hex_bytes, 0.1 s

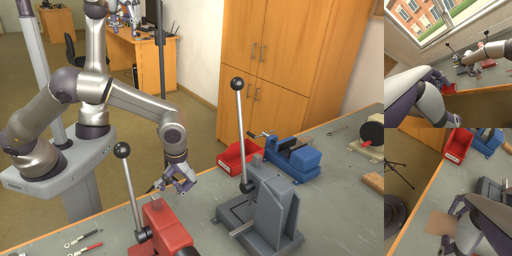R -66 606 641, -49 86 -15, 80 51 31, 23, tips 17 19 118, 26 84 117, 6 32 79, -11 28 70. L -220 167 944, 0 100 0, -86 0 52, 42, tips 17 -7 137, 26 -95 138, 5 -36 98, -11 -31 88. Camera 677, 1 50 87, 100 -1 0

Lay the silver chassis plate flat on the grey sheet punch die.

8108327D479F84E8F5EE5800800800800800800800800800800800800800800800800800800992800800800800800800800800800800800800
